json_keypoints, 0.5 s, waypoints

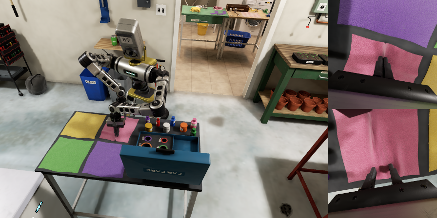R 278 18 26, 19 8 -98, 38 -93 0, 36. L 421 80 15, 20 8 -98, 38 -93 0, 2. Base. Camera 1102 760 1040, -68 -33 -65, -47 88 4
{"right": {"points": [255.4, 8.1, 143.0, 267.8, 43.5, 25.7, 288.9, -8.0, 25.6]}, "left": {"points": [398.0, 70.1, 132.3, 425.6, 69.5, 15.0, 417.3, 90.0, 15.0]}, "base": [0.0, 0.0, 0.000]}

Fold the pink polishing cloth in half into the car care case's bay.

{"right": {"points": [252.1, 17.4, 142.1, 264.2, 52.9, 24.8, 285.3, 1.3, 24.6]}, "left": {"points": [398.6, 69.4, 129.4, 426.0, 69.0, 12.1, 418.5, 87.6, 12.0]}, "base": [-0.1, 0.0, 0.000]}
